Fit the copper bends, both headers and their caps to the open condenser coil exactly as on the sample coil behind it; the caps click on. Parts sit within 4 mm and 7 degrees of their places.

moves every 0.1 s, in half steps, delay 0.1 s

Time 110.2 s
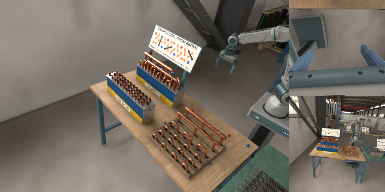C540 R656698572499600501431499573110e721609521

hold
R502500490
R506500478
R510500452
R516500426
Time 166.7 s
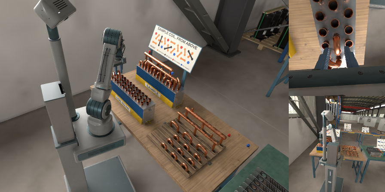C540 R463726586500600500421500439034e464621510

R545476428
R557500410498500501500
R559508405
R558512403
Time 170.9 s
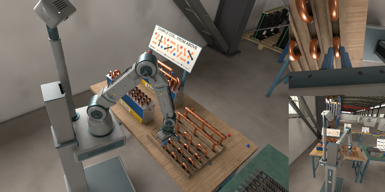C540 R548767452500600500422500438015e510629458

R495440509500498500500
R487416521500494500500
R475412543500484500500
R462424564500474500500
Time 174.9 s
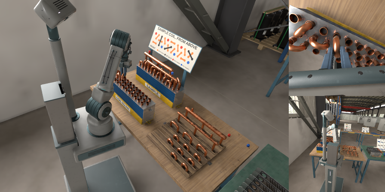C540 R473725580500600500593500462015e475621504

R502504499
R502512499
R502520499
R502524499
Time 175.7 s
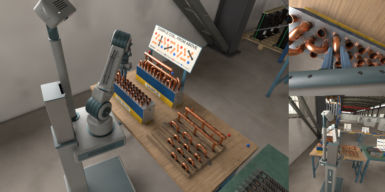C540 R473730579500600500593500462015e476623506

hold
R500500500
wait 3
R500500500500500500510
R500500500500500500509
hold
hold
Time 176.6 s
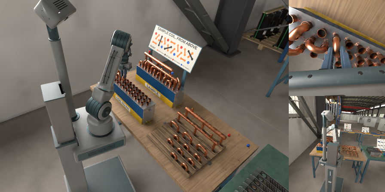C540 R473730579500600500593500462015e476623506

hold
hold
R500496500
R500482500
R504464494
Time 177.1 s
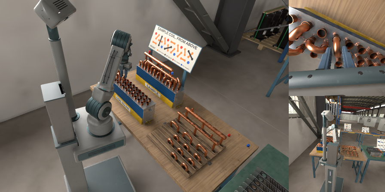C540 R473730580500600500593500462024e476623506

R513442484500502500500
R524440466500508500500
R542464441500518500500
R555492420500528500500
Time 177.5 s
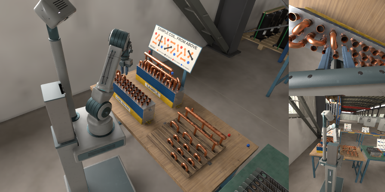C540 R476720576500600500592500460024e474618499

R560508417500536500500
R555510422500540500500
R552512423498540501500
R554510422498540501500
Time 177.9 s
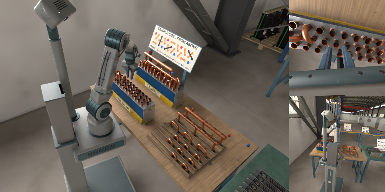C540 R487720560500600501580500440024e471613488

R554510422500540500500
R554510424500542500500
R554512424499542498500
R554512424499540498500
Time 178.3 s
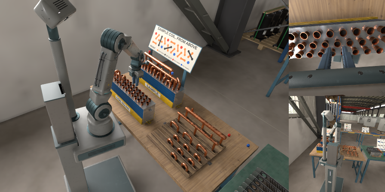C540 R498722545500600501560501420024e469611481

R553510425500540500500
R553510425500540500500
R554512424498540501500
R554512424498540501500
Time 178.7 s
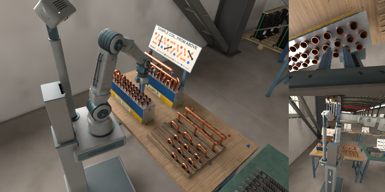C540 R509725529500600501534501406024e468610476

R554510422500540500500
R554512422499540498500
R554514424499540498500
R553518427498540501500
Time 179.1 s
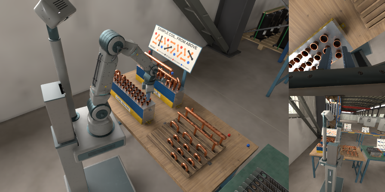C540 R520727513500600501506501400024e469609472

R553522427500542500500
R551526428500542500500
R550530428499540498500
R550534428497540499500
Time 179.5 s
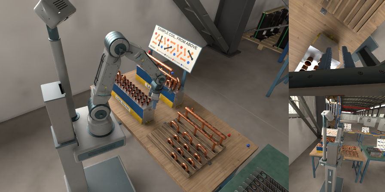C540 R531732498500600501477501403024e475611471

R550538430499540498500
R550540430500540500500
R549540431500540500500
R549540431500540500500
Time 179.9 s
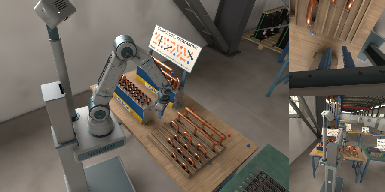C540 R542739484500600500451500413024e486614470

R550540430499540498500e557528482
R551546428497538499500
R550560428498530501500
R544572440500522500500
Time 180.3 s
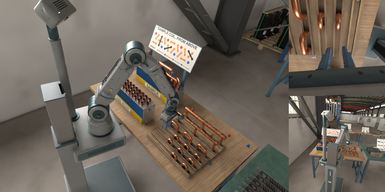C540 R552748469500600500428500430024e498620466

R527580462
R511574484499504498500
R501554497
R500532500
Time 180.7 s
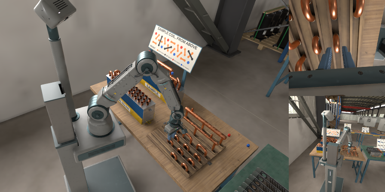C540 R558763461499600500422500438024e512630463

hold
hold
hold
hold
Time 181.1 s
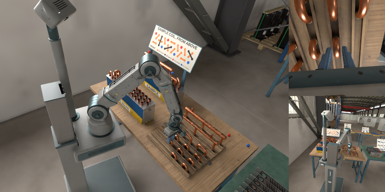C540 R558767461500600500422500438024e514633464

R500500500500500500476
hold
hold
hold
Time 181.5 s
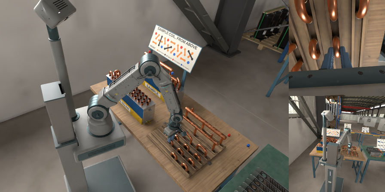C540 R558767461500600500422500438015e514633464

R500494500
R500480500
R497456503
R490428513500496500500
R479414527500488500500
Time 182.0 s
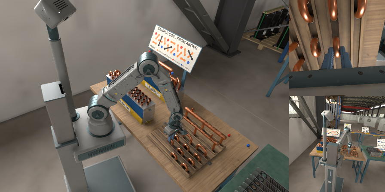C540 R558763461500600500422500438015e511630464

R463420546500476500500
R455436557500466500500
R452450560501462502500
R453456557501460502500
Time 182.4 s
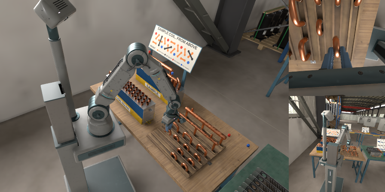C540 R552747469501600500432500427015e497620467

R455458557501460502500
R455456557500462500500
R455456557500462500500
R455456557500460500500
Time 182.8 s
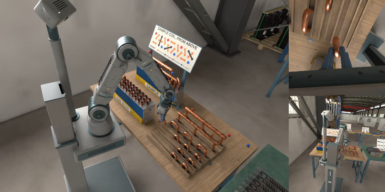C540 R542738481500600500455500411015e485614468

R455458557501460502500
R455458557501460502500
R453462557501462502500
R454464559500462500500
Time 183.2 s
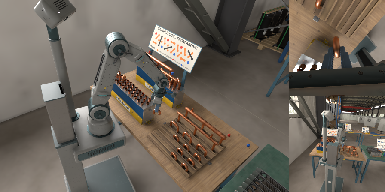C540 R533730493500600500481500402015e474610469

R452468560500460500500
R451474563501460502500
R449480563501460502500
R450484565501462502500
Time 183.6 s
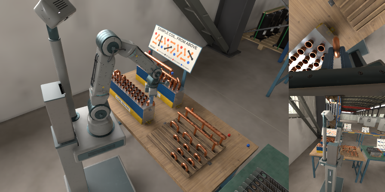C540 R523723505500600499509499400015e465608469

R449488563502462499500
R447490564502460499500
R447492564501460502500
R448492566501460502500
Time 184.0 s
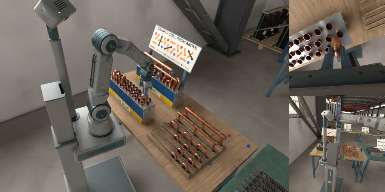C540 R512720518501600500536500407015e461608470

R450492565500462500500
R448492566500460500500
R448492566500460500500
R450492565501460502500
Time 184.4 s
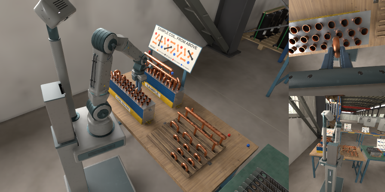C540 R501719532500600500561500421015e461608473

R450492565501462502500
R447492564501462502500
R446492567500460500500
R445492570500462500500
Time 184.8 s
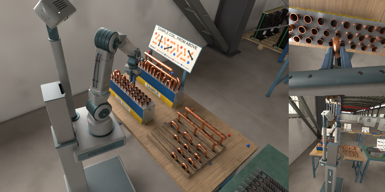C540 R490717545500600500580500440015e463609478

R442496573502468499500e526514539
R446510567500476500500e527516543
R462532549500488500500e529518546
R478548529
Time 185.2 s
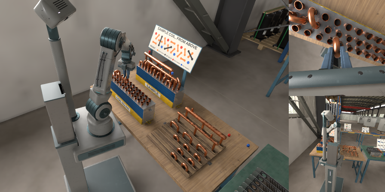C540 R479717559500600500592499461015e468612485

R491544510503498501500
R498528501
R501512497
hold
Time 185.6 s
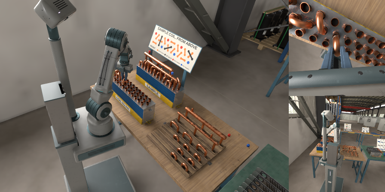C540 R476725563500600500593500463015e471614492

hold
hold
R501504502
R501510502
R501518502
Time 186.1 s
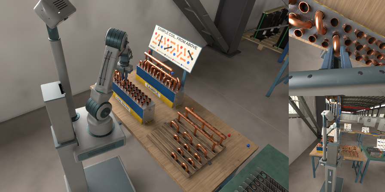C540 R476726563500600500593500463015e472615492

R500522500
R501524502
R502518504
R501514502
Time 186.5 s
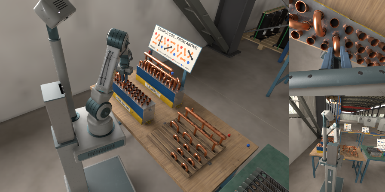C540 R476729563500600500593500463015e473616494

hold
hold
R501502502500502500500
R501490502
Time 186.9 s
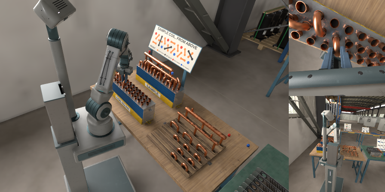C540 R476729563500600500593500463015e473616494

R501478502
R501472502
R500482500
hold
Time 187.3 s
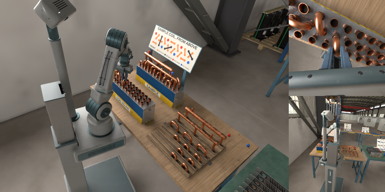C540 R476725563500600500592500462015e472615493

hold
R500498500
R500500500
R500504500501498502500
R502510499502498504500
R502516499502500504500
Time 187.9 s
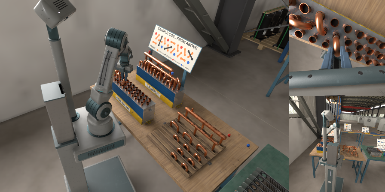C540 R476725563499600500593501462015e472615492

R500522500
R500522500
R501520502
hold
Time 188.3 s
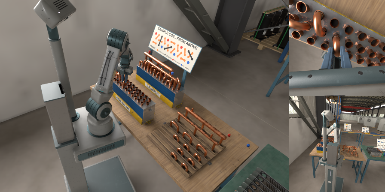C540 R476729563498600501593502463015e473616494

hold
R501500502
R501486502
R501476502
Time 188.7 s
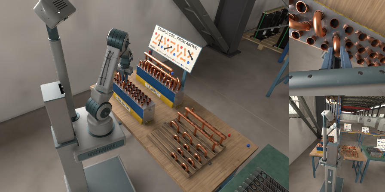C540 R476729563498600501593502463015e473616494

R501472502
R501482502
R500492500
hold
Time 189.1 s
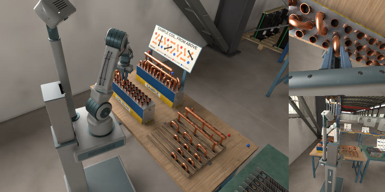C540 R476725563498600501593502462015e472614492

hold
R500484500
R500466500
R500440500500498500500
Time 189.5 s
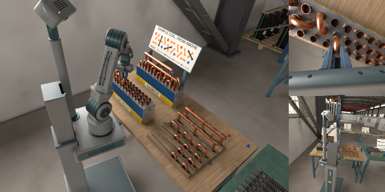C540 R476723564498600501593502462015e472614491

R506424499500496500500
R529434496501492502500
R553458492499486503500
R585482489498478501500
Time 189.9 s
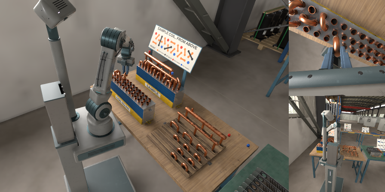C540 R479710563497600501594503466015e468611485

R602496489500472500500
R612500486500468500500
R612500486500468500500
R612500486500468500500
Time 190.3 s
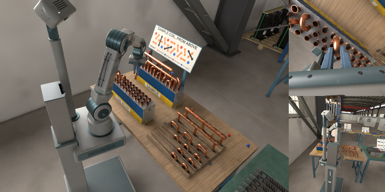C540 R500708560497600500599503486015e474613485

R611502485500468500500
R611502485500466500500
R606502487500468500500
R589512490502472499500
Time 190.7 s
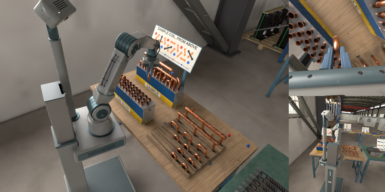C540 R523709558497600499600503509015e485617485

R569530492501476497500e550528500
R538560497499474498500e546528506
R514588498500472500500
R502606499500468500500
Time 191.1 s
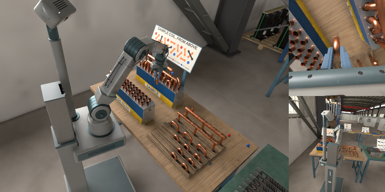C540 R535717556497600499596503528015e496623486

R499612498500468500500
R500612500500468500500
R500612500502468499500
R499610498502470499500
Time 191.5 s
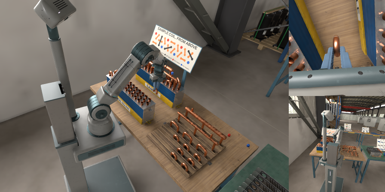C540 R535740556497600498587503549015e505631490

R499608498502474499500
R500596500500484500500
R500582500500492500500
R500556500
